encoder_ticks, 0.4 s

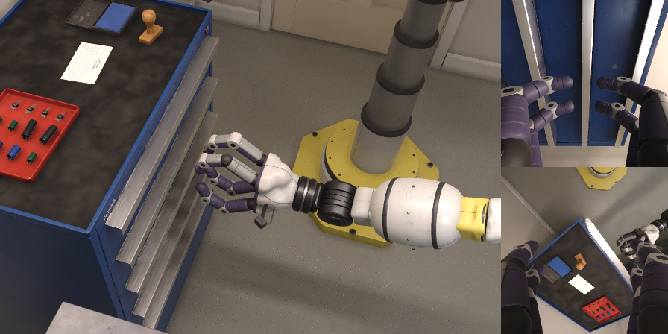R joints 127 30 -113 99 -59 84 149, 648 -186 1070, 0 0 -100, -3 100 0, 202, tips 29 -117 235, 29 116 235, -29 116 235, -29 -116 235. L joints 47 42 -87 94 -107 -24 -17, 783 66 706, 63 -77 0, 0 0 100, 46, tips 29 36 211, 29 -35 210, -29 -35 210, -29 36 211. Torso joints 557. Camera 1182 769 1740, -38 -49 -79, -82 57 5
3496,2392,768,3180,1376,2999,3748,202,29,-117,235,29,116,235,-29,116,235,-29,-116,235,2586,2530,1061,3116,833,1780,1859,46,29,36,211,29,-35,210,-29,-35,210,-29,36,211,557

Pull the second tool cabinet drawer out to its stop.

3496,2392,768,3180,1376,2999,3748,202,29,-117,235,29,116,235,-29,116,235,-29,-116,235,2599,2465,1077,3061,850,1808,1847,46,29,36,211,29,-36,210,-29,-36,210,-29,36,211,557
